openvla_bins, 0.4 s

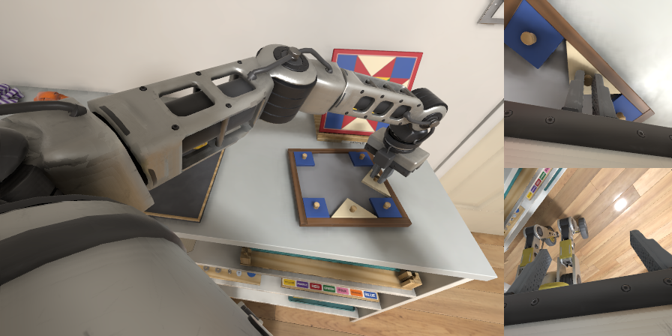R 377 194 86, 0 68 74, 78 46 -43, 110. L 335 21 547, 11 62 78, 52 63 -58, 12. Base. Head 39 47. Camera 1254, 0 -68 -74

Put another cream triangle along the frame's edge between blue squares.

128 128 128 128 128 128 255 128 128 128 128 128 128 68 128 128 128 128 128
